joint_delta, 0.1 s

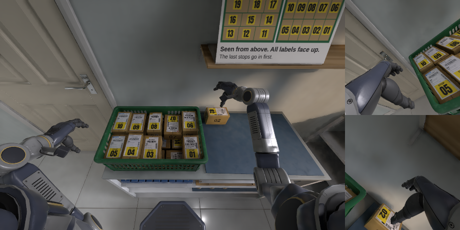R joints 39 40 -36 85 35 -59 -9, 648 -258 268, 34 9 -94, 92 18 35, 90, tips 14 -6 125, 21 97 127, 4 100 125, -12 100 122, -28 99 105. L joints 84 15 -33 125 44 -94 -27, 382 382 277, 25 -1 -97, -97 -1 -25, 90, tips 15 6 125, 21 -99 125, 4 -99 125, -13 -99 121, -28 -100 105. Torso joints 652. Base. Head 0 50. Camera 110 0 749, 64 0 -77, 0 -100 0

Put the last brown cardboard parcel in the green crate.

R474541511422434506570503t501498499i501504498m500502500r500503500l500503499 L499502500500501499502501t500500500i500500501r500500500l500500500 B500500500
